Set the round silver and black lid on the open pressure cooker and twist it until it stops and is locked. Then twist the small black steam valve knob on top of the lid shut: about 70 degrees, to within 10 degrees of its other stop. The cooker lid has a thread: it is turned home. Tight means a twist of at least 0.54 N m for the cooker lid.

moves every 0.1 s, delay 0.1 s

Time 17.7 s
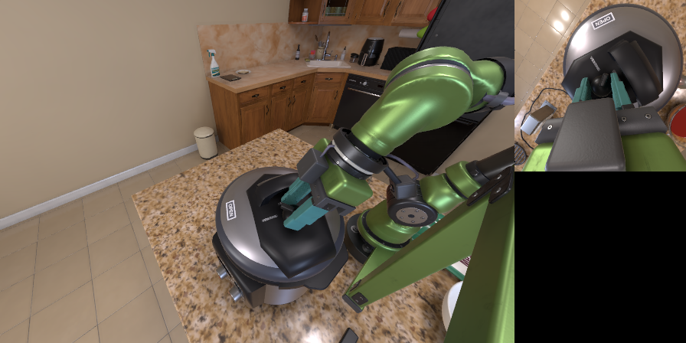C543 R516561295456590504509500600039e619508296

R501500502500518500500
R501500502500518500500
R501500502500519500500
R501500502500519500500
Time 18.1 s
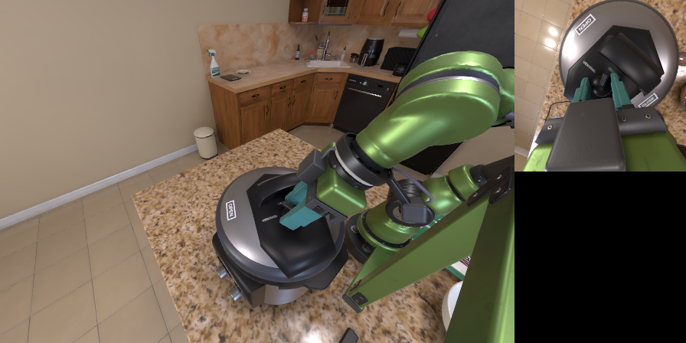C543 R516561295459590516537500593039e617510290

R501500502500519499500
R501500502500519499500
R501500502500518500500
R501500501500515500500
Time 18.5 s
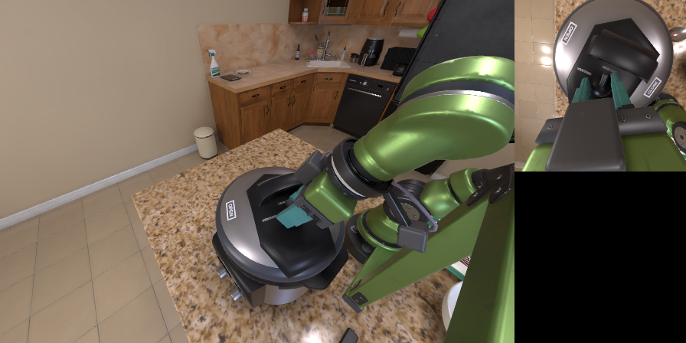C543 R516561296465590527562500579039e614511284

R501500501500512500500
R501500501500507500500
hold
hold
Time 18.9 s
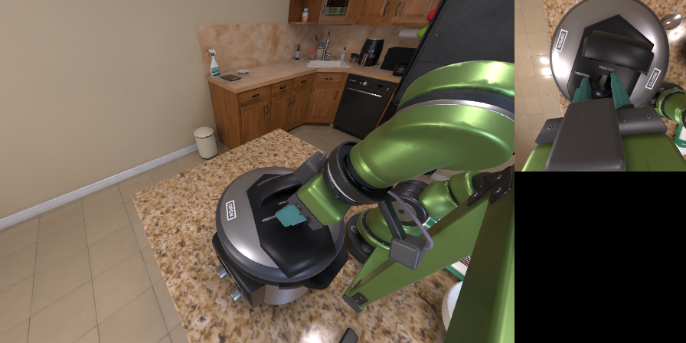C543 R516561296469590531570500572039e612512281

R500500501500501500511
hold
hold
hold
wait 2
